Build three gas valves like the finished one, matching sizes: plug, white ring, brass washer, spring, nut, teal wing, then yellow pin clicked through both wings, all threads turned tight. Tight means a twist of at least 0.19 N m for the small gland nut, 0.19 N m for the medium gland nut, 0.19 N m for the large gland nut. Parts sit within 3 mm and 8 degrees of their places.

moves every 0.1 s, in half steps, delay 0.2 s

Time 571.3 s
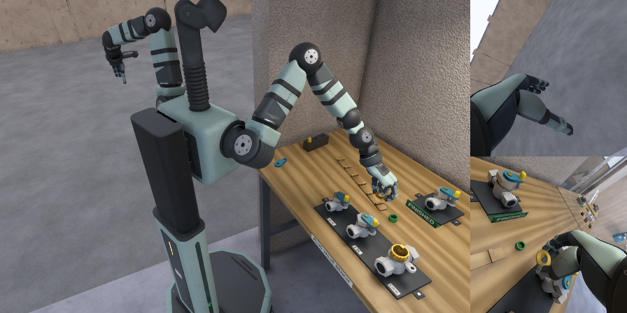C536 R605675424501600502566500425029t513518604i520559605m505560605r492536548e545573459 L362624587498600502541502409081t513510603i518411604m503411605r489410602e428556532

R489478380502484500500
R489482382500484500500t501507499i500497499m500497499
R490490396500484500500
R492498414500486500500t501505499i500498499m500498499r500500501e509502432
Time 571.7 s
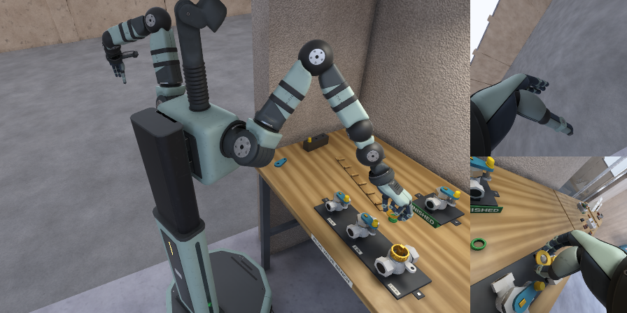C536 R604670399502600503574500433028t512518605i519558606m505560605r492536547e548568438 L362624587498600502541502409081t513510603i518411604m503411605r489410602e428556532

R494510438500492500500i500499499r500499502e523516464
R498520460498494498500i500498499e525520478
R499524480t500506499m500497500e522518482
R497522494500500500500
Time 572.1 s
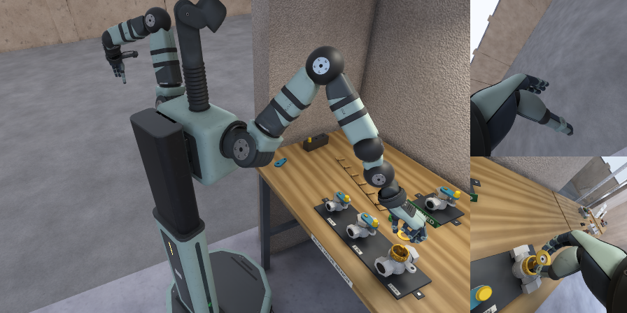C536 R603671382503600503580499439029t513518604i520559605m505560605r492535549e551570428 L362624586498600502541503409081t513510603i518411604m503411605r489410602e429556532

R496512501
R498504500m500496499
hold
hold
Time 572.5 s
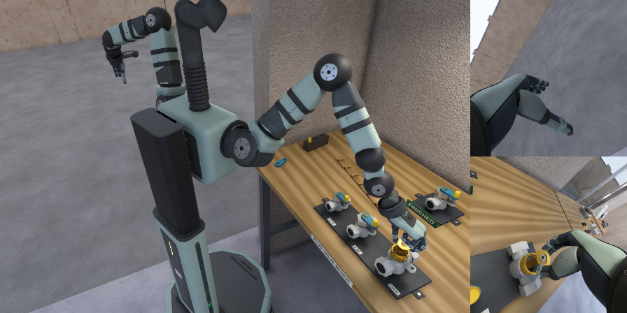C536 R602674381503600503580499439029t512518604i520559605m505560606r492535549e553572426 L362624587498600502541503409081t513510603i518411604m503411605r489410602e429556532

hold
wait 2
R496498501
hold
hold
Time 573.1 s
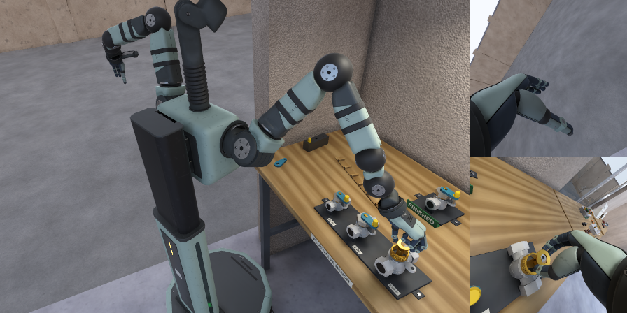C536 R602674381503600503580499439029t512518604i520559605m505560606r492535549e553572427 L362624587498600502541503409081t513510603i518411604m503411605r489410602e429556532

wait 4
R497502505494500503500
R495506507487498506500
R497506505
R498504502496500501500
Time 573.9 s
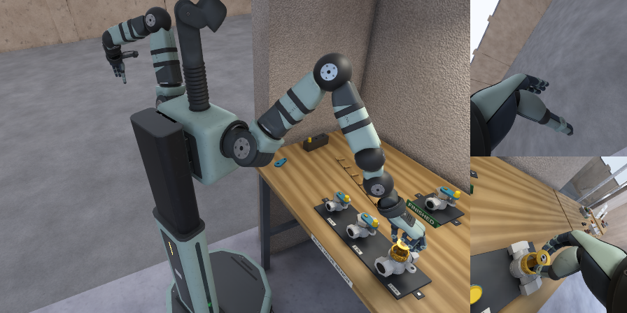C536 R602675382501600498580499440029t512518604i520559605m505560606r492535549e554572430 L362624586498600502541503409081t513510603i518411604m503411605r489410602e429556532

R499506494
R500510490
R501514492
R500514498
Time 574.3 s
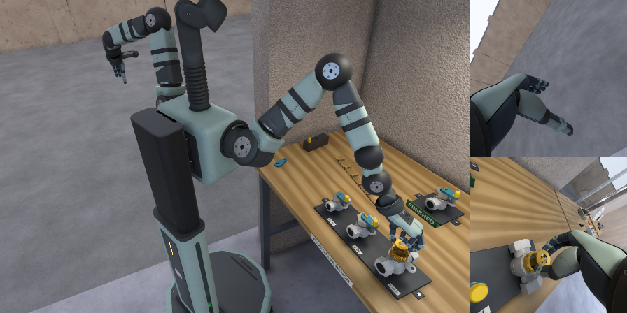C536 R602677381500600496580498440029t512518604i520559605m505560606r492535549e556574430 L362624587498600502541503409081t513510603i518411604m503411605r489410602e429556532

R498510500
Ri500499500
Rt500503499i500498500m500498499
Rt500501500
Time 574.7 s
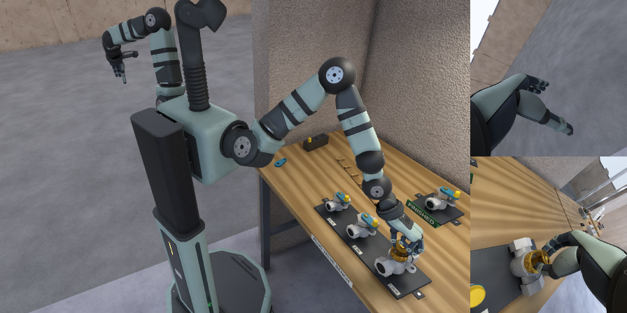C536 R602679381500600496580498440022t513523604i520557605m505557605r492535549e557575430 L363624587498600502541503409081t513510603i518411604m503411605r489410602e429556532

Rm500499500r500500501
hold
Rt500499500r500500502
hold
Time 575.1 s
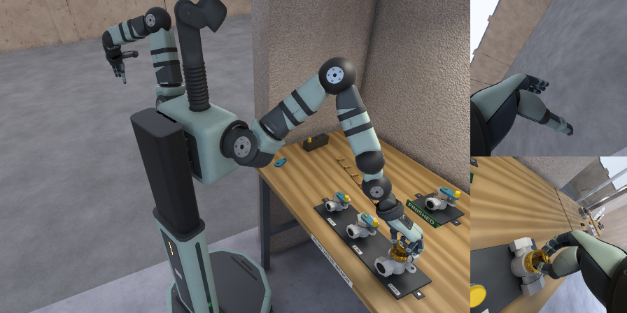C536 R602679381500600497580498440020t513524604i520556605m505557605r492535550e557575429 L362624586498600502541503409081t513510603i518411604m503411605r489410602e429556532

Rr500499502
R498502500t500499501r500499502
R498504502t500499501i500500501
hold
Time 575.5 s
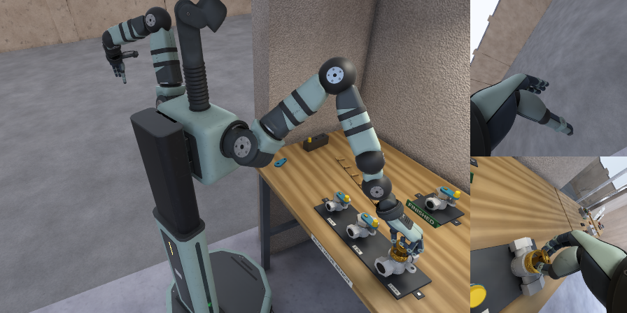C536 R602679381500600497580498440021t513523604i520556605m505557605r492534552e557575429 L362624586498600502541503409081t513510603i518411604m503411605r489410602e429556532

R496500501r500500501
R494500501t500498500i500502500m500501500r500500501
R492498503t500495500i500505500m500504500r500500502
R492498503t500494500i500507500m500505500r500500502
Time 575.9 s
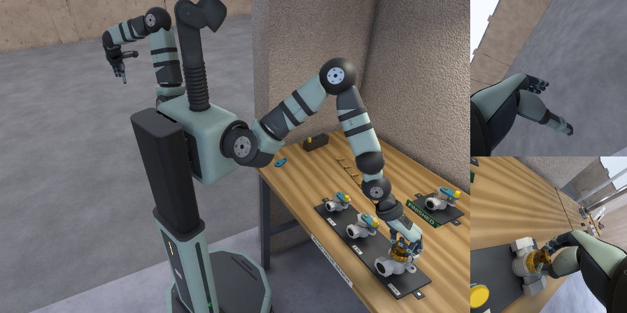C536 R602680382500600497580498440022t513522604i520556606m505558605r492534553e557575430 L362624587498600502541503409081t513510603i518411604m503411605r489410602e429556532

Rt500495500m500504500
Rm500503500
hold
hold
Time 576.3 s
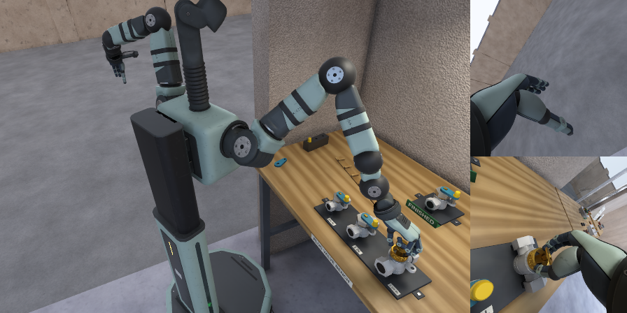C536 R601680382500600497580498440034t512516604i520563606m505563605r492534555e557575430 L362624587498600502541503409081t513510603i518411604m503411605r489410602e429556532

Rm500499500
hold
hold
hold
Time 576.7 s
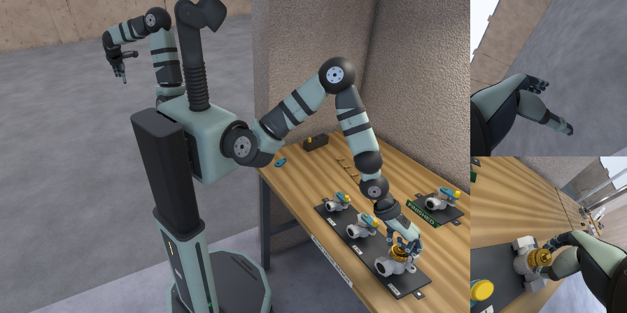C536 R601680382500600497580498440035t512516604i520563606m505564605r492534555e557575430 L362624587498600502541503409081t513510603i518411604m503411605r489410602e429556532

hold
R502500498t500497500i500502500m500502500
R505500495t500495500i500505500m500504500
hold
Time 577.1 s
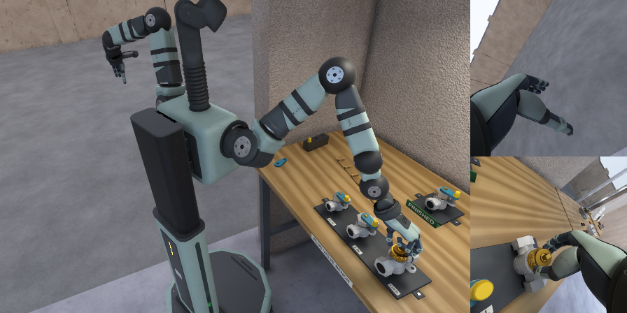C536 R601680382500600497580498440035t512516604i520563606m505564605r492534555e557575430 L362624587498600502541503409081t513510603i518411604m503411605r489410602e429556532

R501498496
hold
R498498498
hold
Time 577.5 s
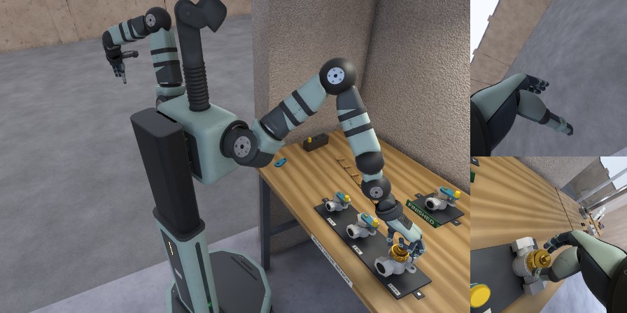C536 R602680382500600497580498440044t512511604i520568606m505567605r492534555e558575430 L362624586498600502541503409081t513510603i518411604m503411605r489410602e429556532

hold
hold
R496486499504502501500
R494476499508502501500t500503500i500498500m500498500
R494482501t500506500i500495500m500494500
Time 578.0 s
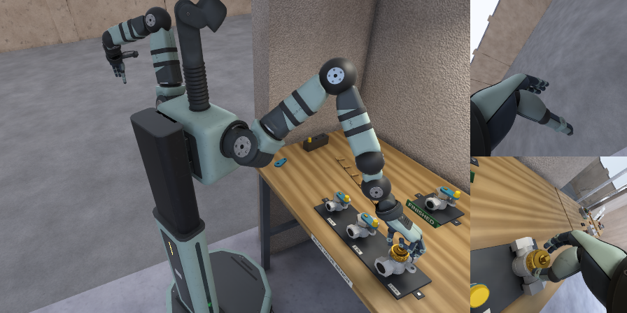C536 R602679382500600498580499439044t512511604i520568606m505567605r492534555e557575429 L363624587498600502541503409081t513510603i518411604m503411605r489410602e429556532

Rt500510500i500492500m500491500
Rt500511500i500490500m500489500
Rt500504500i500494500m500495500
Rt500503500i500493500m500495500
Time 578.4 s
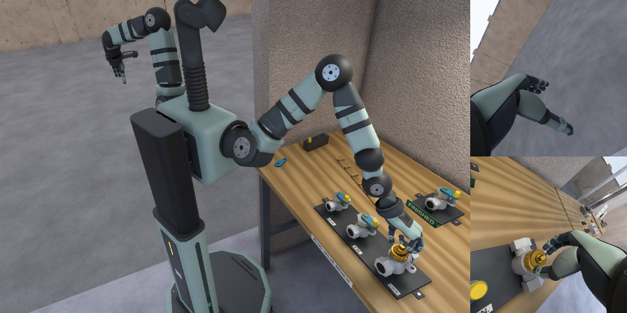C536 R601677382500600500579500439024t512521605i520559606m505558606r492534555e555573429 L362624587498600502541503409081t513510603i518411604m503411605r489410602e429556532

Ri500498500m500499500
Rt501505499i499496499m500496499r500500499
R498498498t500502500i500499500m500499500r500500501
Rt500502499i500497499m500498499r500500501
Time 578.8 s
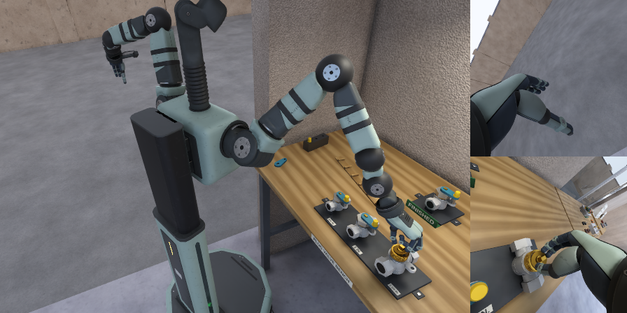C536 R601677382500600500579500439018t513524604i520554605m505554605r492534555e555573429 L362624586498600502541503409081t513510603i518411604m503411605r489410602e429556532

Rt500505499i500496499m500497499r500500499
R498504498t500499500i500499500m500499500r499500500
R498508498t500499501i500502501m500501501r499500500
R498512498t500498501m500502501r500500501
R498512498
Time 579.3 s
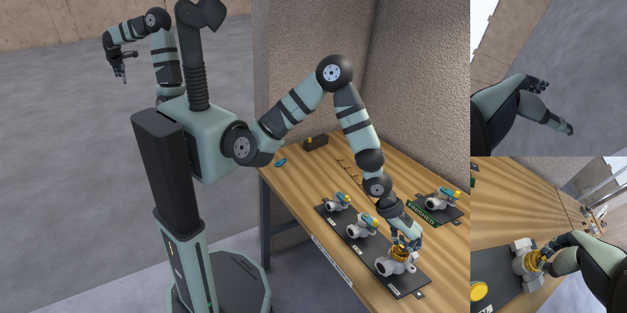C536 R601677382500600500579500439015t513525604i520553605m505553605r491534555e555573428 L362624587498600502541503409081t513510603i518411604m503411605r489410602e429556532

R498510498
R498508500
R496506501
R494502503
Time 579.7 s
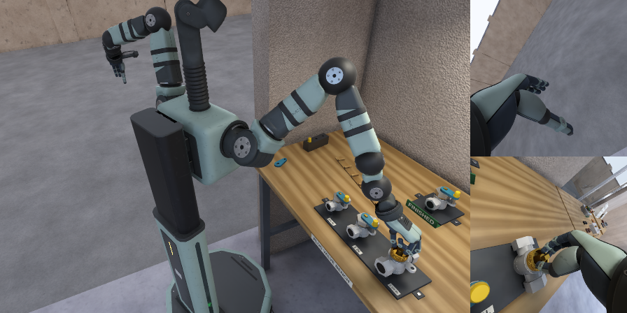C536 R601680382500600500579500439017t513525605i520554606m505554606r492534556e557575428 L362624587498600502541503409081t513510603i518411604m503411605r489410602e429556532

R496502499
R497502494
R501502494i500499499m500498499
R503502495
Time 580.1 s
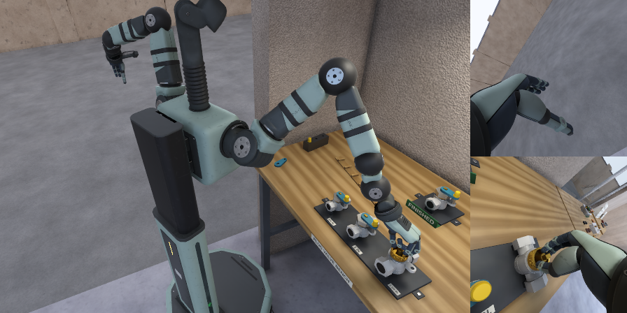C536 R601680382500600500579500439017t513525604i520555606m505555606r492534556e557575428 L362624587498600502541503409081t513510603i518411604m503411605r489410602e429556532

R504502501t499500500
R501502504
R498502502
R496500499m500500501
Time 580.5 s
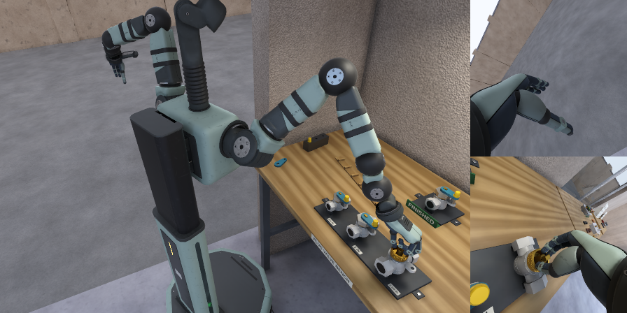C536 R602680382500600500579500439017t512524605i520554605m505554605r492534556e557575428 L362624587498600502541503409081t513510603i518411604m503411605r489410602e429556532

R496494499t501501500
R496486499
R498480498m500499499
R498478498t500498500i500502500m500501499
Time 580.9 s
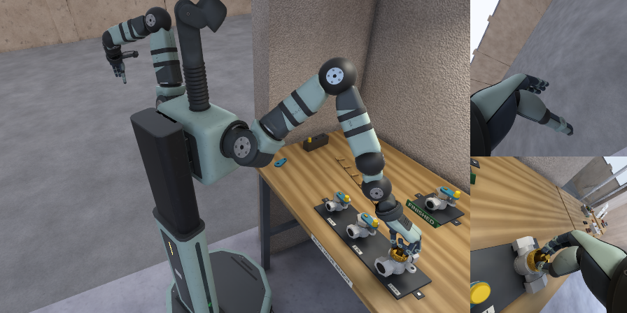C536 R601678382500600500579500439016t512525605i520554605m505554606r492534556e556574428 L363624586498600502541503409081t513510603i518411604m503411605r489410602e429556532

R498486498t500495500i500506500m500505499
Rt500491500i500509500m500509500
Rt500489500i500511500m500511500
Rt500490500i500509500m500510500
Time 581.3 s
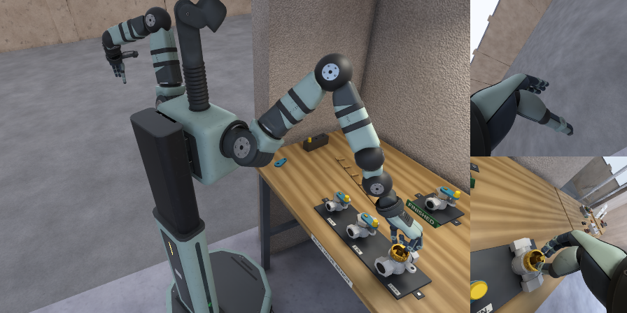C536 R601676382500600500579500439025t512521605i520558605m505558605r492534556e555573429 L362624587498600502541503409081t513510603i518411604m503411605r489410602e429556532

Rm500506500
hold
hold
hold
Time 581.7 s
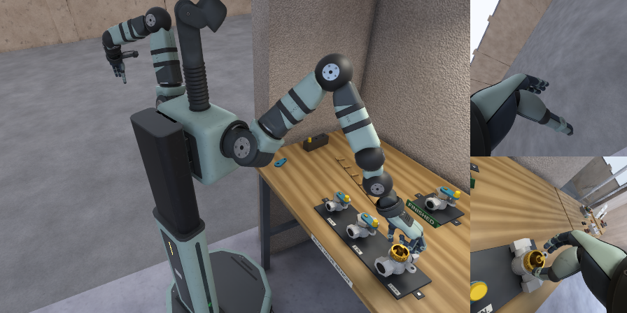C536 R601676382500600500579500439044t512511605i520567605m505567605r492534556e555573429 L362624587498600502541503409081t513510603i518411604m503411605r489410602e429556532

hold
R503482508
R508470525t500503500i500499500m500498500
R521484555500496500500t500502500i500500501m500499500
R531508580500494500500t501506499i500498500m500498499r500500499
R537524593500494500500t500501500i500499500m500499500r500500499
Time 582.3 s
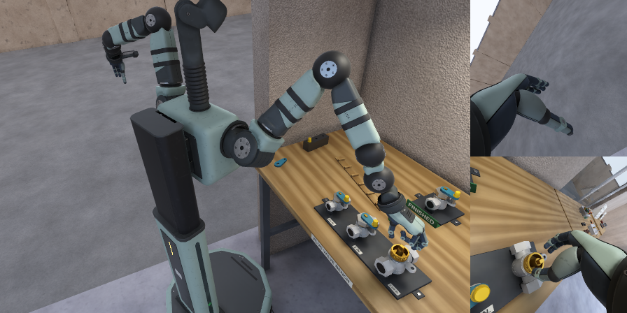C536 R604673388500600500580500440042t512513605i520567605m505566605r492534556e553571434 L362624586498600502541503409081t513510603i518411604m503411605r489410602e429556532

R540532597500494498500r500499500
R539538595500494498500t500504500i500498500m500498500r500500499
R537542591500494498500t500501500i500499500m500499500r500500501
R533542580500494500500t500502500
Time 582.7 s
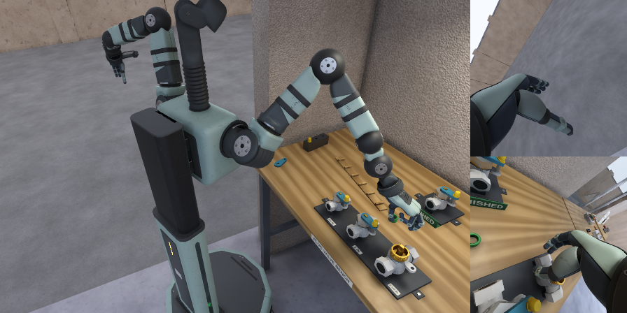C536 R612680409500600500583500444038t513514604i520566605m505565605r492533555e556576447 L363624587498600502541503409081t513510603i518411604m503411605r489410602e429556532

R529540568500494500500t500499500i500499500m500499500r500500501
R520538549
R513534530
R506528513
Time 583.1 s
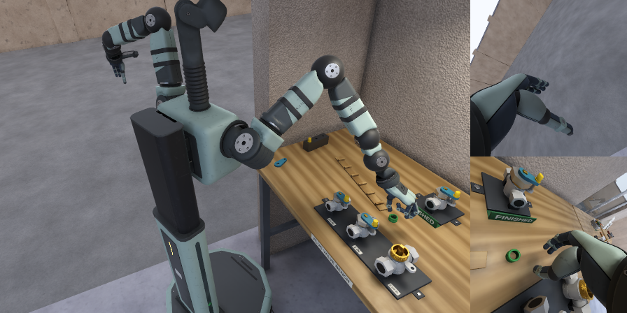C536 R617688423500600500585500447036t513516604i520564605m505564605r492534556e559584456 L362624587498600502541502409081t513510603i518411604m503411605r489410602e428556532

R500522502
R498512498
hold
hold
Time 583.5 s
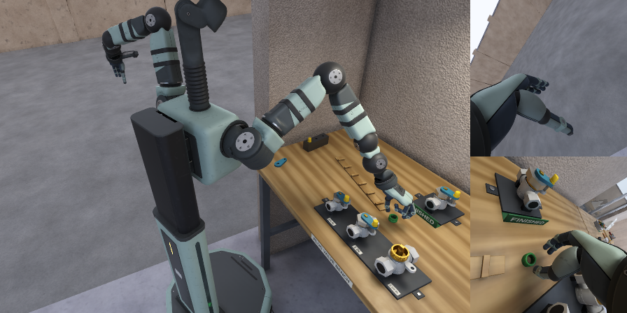C536 R618694426499600500585500447036t513515604i520564605m505564605r492534556e561588458 L362624587498600502541503409081t513510603i518411604m503411605r489410602e428556532

hold
R501508508
R504516515502500498500
R504520512
R501520504
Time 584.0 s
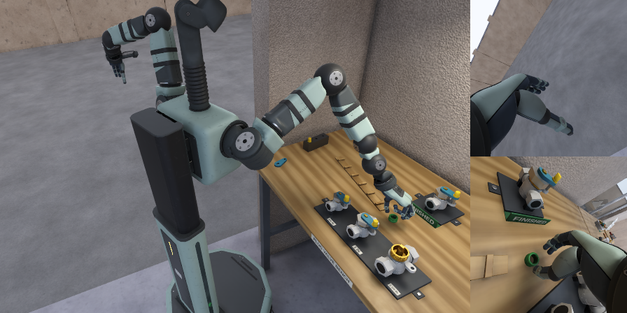C536 R619696428500600501585500447036t513515604i520564605m505564605r492534556e562590459 L362624587498600502541503409081t513510603i518411604m503411605r489410602e428556532

R498522498
R500520498t500501500i500499500m500499500
R500512498t500505500i500495500m500496500
R500506498
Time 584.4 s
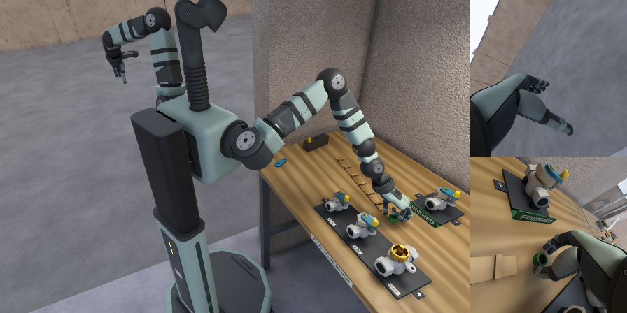C536 R619701428500600501585500447035t513516604i520564605m505563605r492534556e563593459 L362624587498600502541503409081t513510603i518411604m503411605r489410602e428556532

Ri500495500m500496500
Rt500504500i500495500m500496500
Rt500504500i500496500m500496500
Rt500504500i500495500m500496500
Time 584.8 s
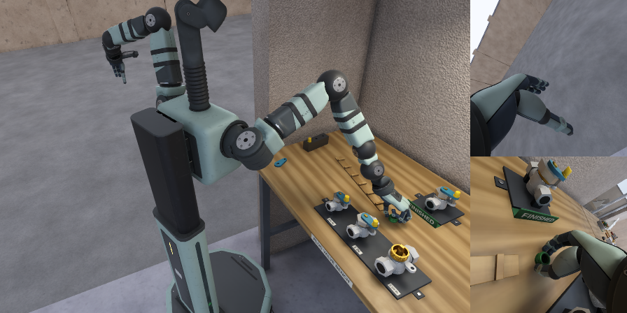C536 R619701428501600501585500447025t513521604i520557605m505558605r492534556e564594459 L362624587498600502541503409081t513510603i518411604m503411605r489410602e428556532

Rt500501500i500499500m500501500
Rt500505498i500498499m500499499r500500499
R498496498t501510498i499497499m500497499r500500497
R498490498t501512497i499496499m500495499
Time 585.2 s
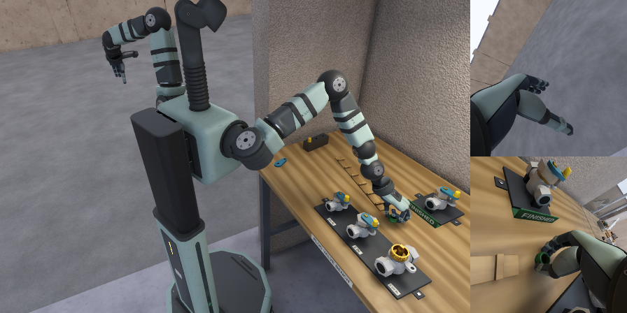C536 R619701428500600501585500447023t513522604i520556605m505558605r492534555e564594459 L362624587498600502541503409081t513510603i518411604m503411605r489410602e428556532

R498478498t501510498
R498470498t500510498i499494499m500493498r500500498e487482506
R498466498r500500498
R500468500r500500498
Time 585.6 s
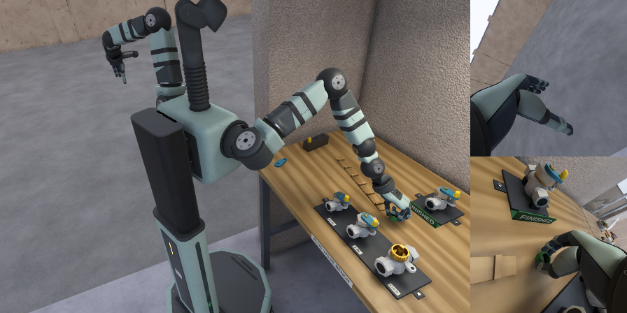C536 R619698428500600501585500447021t513523604i520556605m505558605r492534553e562591459 L362624587498600502541503409081t513510603i518411604m503411605r489410602e428556532

R498480498
R500492498r500500498
hold
hold
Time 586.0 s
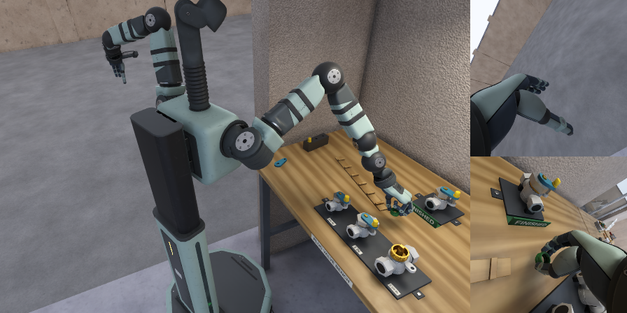C536 R619693428501600501585500447021t513522605i520555605m505557605r492534550e560588460 L362624587498600502541503409081t513510603i518411604m503411605r489410602e428556532

R491486479r500501498
R481472454500502500500
R471456430500504500500
R464448413500504500500
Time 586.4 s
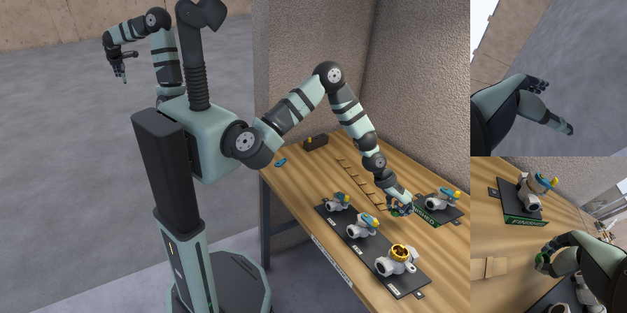C536 R617689422501600500584500446021t513522605i520555605m505557605r492535548e559585457 L362624587498600502541502409081t513510603i518411604m503411605r489410602e428556532

R463444405500504500500r500501499
R460446403502506500500
R461448405502506500500
R463450407500504500500
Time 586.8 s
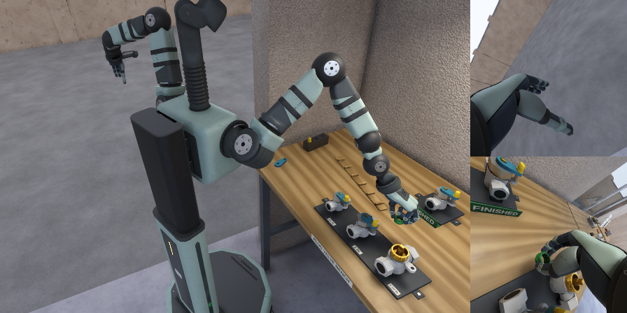C536 R611679405501600501582499443021t513522605i520555605m505557605r492536547e556575445 L362624586498600502541503409081t513510603i518411604m503411605r489410602e428556532

R467460418500504500500
R473470431500504500500
R479484447500504500500
R484496460
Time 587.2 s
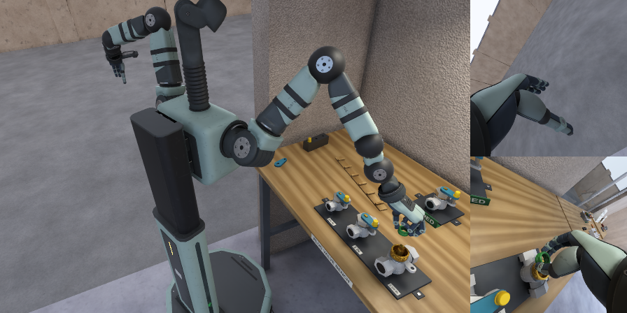C536 R604670387502600501581499441021t513522605i520555605m505557605r492536547e551569433 L362624586498600502541503409081t513510603i518411604m503411605r489410602e429556532

R490510477
R496518490
hold
R500504500
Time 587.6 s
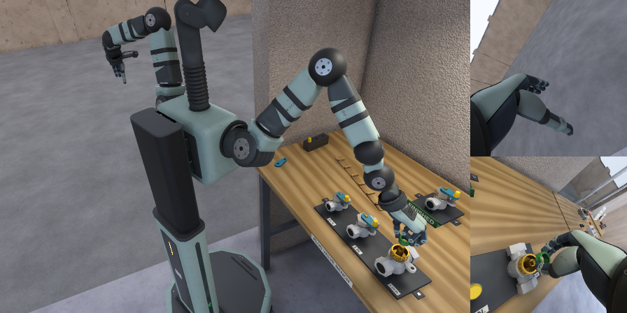C536 R602671382502600501580499440021t513522605i520555605m505557605r492536547e551570428 L362624586498600502541503409081t513510603i518411604m503411605r489410602e429556532

hold
hold
hold
R498498498
hold
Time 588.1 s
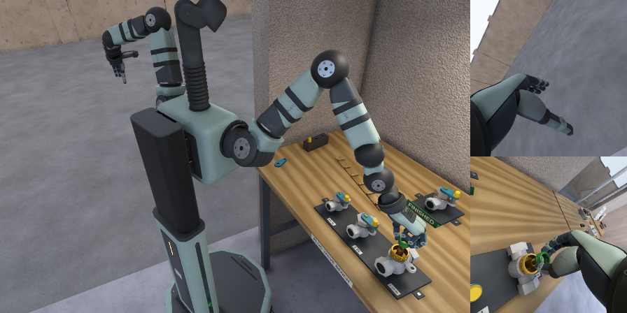C536 R602672382502600500580499440021t513522605i520555605m505557605r492536547e552570428 L362624587498600502541503409081t513510603i518411604m503411605r489410602e429556532

hold
R496506501
R496512501500500502500
R498518498
R500520498500498500500
R498518498500486500500
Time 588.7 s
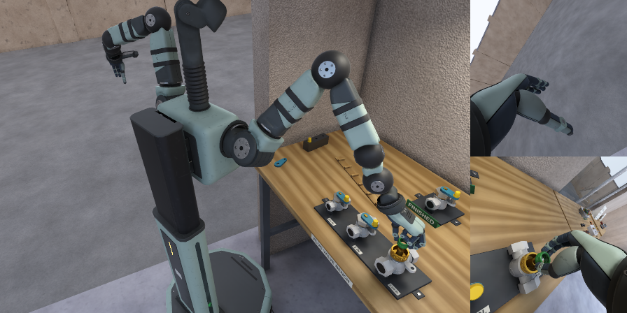C536 R602674382501600501580500440021t513522605i520555605m505557605r492536547e553571428 L362624587498600502541503409081t513510603i518411604m503411605r489410602e429556532

R496514501500474500500
R496510499500466500500
R498510500502464500500
R498512500502464500500e507516470
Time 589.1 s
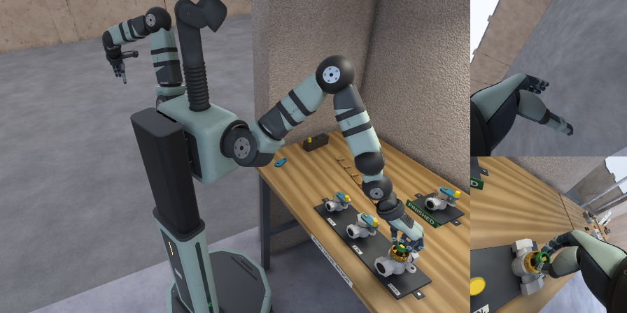C536 R602677382501600500587499451021t513523605i520555605m505557605r492536547e554573422 L362624587498600502541503409081t513510603i518411604m503411605r489410602e429556532

R498510500500468500500t500508498i500497499m500495498e516520485
R498506498500480500500t500503500i500499500m500498500e513514494
Rt500499500i500501500m500501500
hold
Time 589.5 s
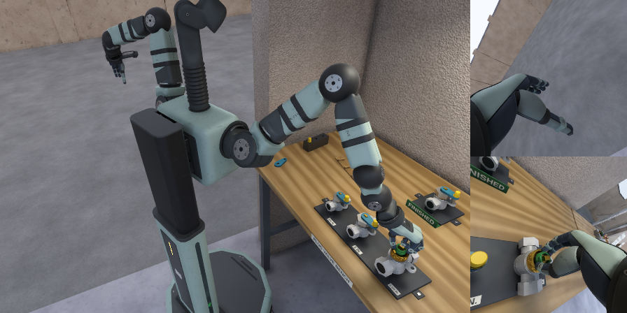C536 R602680382501600501597500474021t513522605i520555605m505557605r492536547e556576417 L362624586498600502541503409081t513510603i518411604m503411605r489410602e429556532

R498500500t500499500i500501500m500501500
Rt500499500i500501500m500501500
Rt500497500i500503500m500503500
Rt500493500i500508500m500508500r500499502
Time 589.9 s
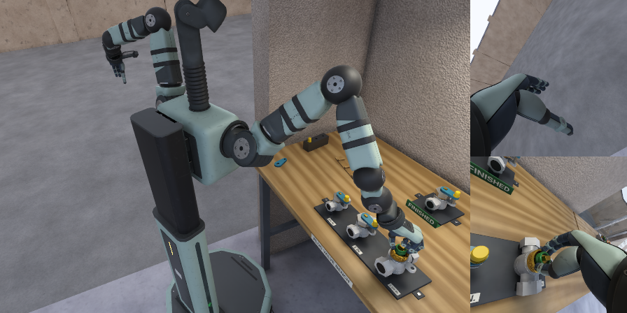C536 R602680382501600501597500474024t513521605i520557606m505558605r492536547e556576417 L362624587498600502541503409081t513510603i518411604m503411605r489410602e429556532

Ri500509500m500508500r500499504
Rt500496500i500508500m500507500r500499504
Rt500499500i500502500m500502500r500499505
Ri500499500m500498500r500499505
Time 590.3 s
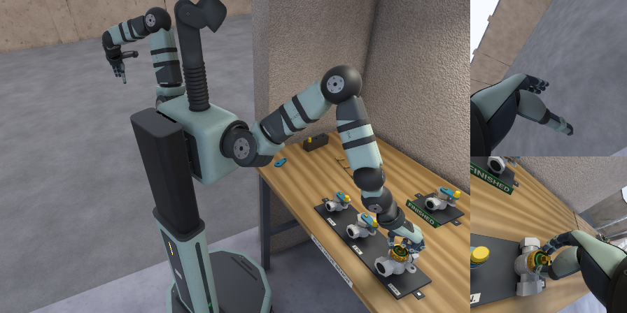C536 R602680382501600501597500474039t513515605i520565606m505566605r492535550e556576417 L362624587498600502541503409081t513510603i518411604m503411605r489410602e429556532

Ri500498500m500497500
Ri500498500m500497500
hold
hold
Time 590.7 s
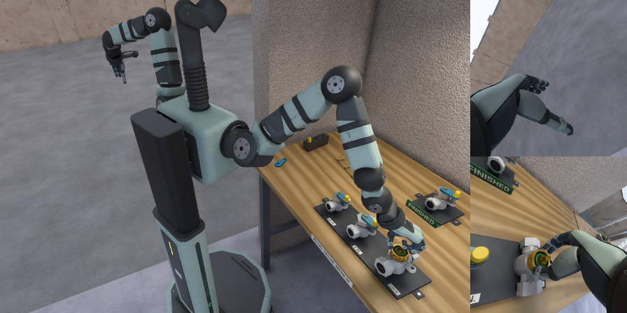C536 R602680382501600501597500474037t513515605i520564606m505564605r492534555e556576417 L362624586498600502541503409081t513510603i518411604m503411605r489410602e429556532

R498466498
R499436506500498500500t500499500i500501500m500501500
R507434545500488500500t500495500i500505500m500505500
R516454587500476500500t500492500i500508500m500508500
R523478608498468498500t500489500i500511500m500511500
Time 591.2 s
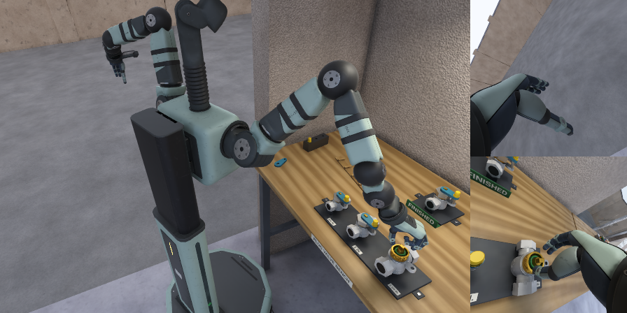C536 R602672383500600501597500476037t513514605i520564606m505564605r492534555e552570423 L363624586498600502541503409081t513510603i518411604m503411605r489410602e429556532

R526496615500466498500t500491500i500509500m500509500
R526508615500464500500
R526514613500464500500
R524516612500466500500
